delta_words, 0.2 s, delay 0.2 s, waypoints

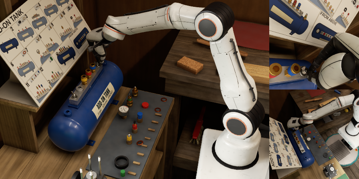R -146 1017 1476, 6 98 19, -59 -12 80, 0, tips 21 56 176, 23 76 178, 9 64 90, -14 61 79, -31 59 72. Base. Camera 1263, 0 63 78, 100 -1 0

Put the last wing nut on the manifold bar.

R down 2 near 1 tipaway 0t500498500i500503500m500499501r500500500l501499501 B500500500
